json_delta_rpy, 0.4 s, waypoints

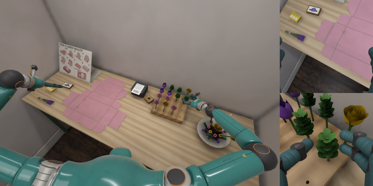R 619 -400 136, 78 38 -50, 44 -90 0, 39, tips 0 -29 145, 12 28 146, -12 28 147. L 456 465 386, 60 23 -77, 8 -97 -23, 126, tips 0 75 145, 12 -74 147, -12 -74 147. Base. Camera 6 -117 898, 64 7 -76, 9 -100 -2

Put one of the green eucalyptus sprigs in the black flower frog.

{"right": {"position": {"x": 0.0, "y": 0.2, "z": -0.1}, "grip": 0.21, "thumb": {"thumb_x": 0.0, "thumb_y": 7.9, "thumb_z": 0.0}, "index": {"index_x": 0.0, "index_y": -6.5, "index_z": 0.0}, "middle": {"middle_x": 0.0, "middle_y": -7.7, "middle_z": 0.0}}, "left": {"position": {"x": -0.1, "y": -0.1, "z": -0.3}}, "base": {"forward": 0.1, "left": 0.1, "turn_left": 0.0}}
